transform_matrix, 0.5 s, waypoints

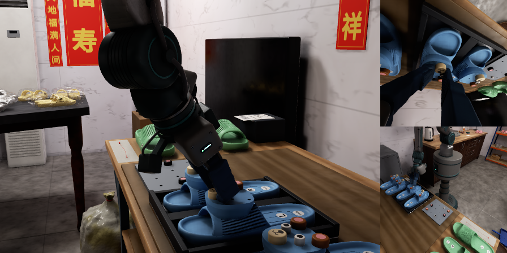R 467 280 104, 36 47 -81, -57 79 20, 20. Camera 489 -287 322, -11 97 -22, 99 11 0
matrix: -0.735 -0.573 0.362 0.467 -0.388 0.794 0.468 0.280 -0.556 0.204 -0.806 0.104; gripper: 0.020

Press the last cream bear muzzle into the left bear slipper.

matrix: -0.733 -0.582 0.352 0.470 -0.398 0.786 0.472 0.280 -0.551 0.206 -0.808 0.106; gripper: 0.016
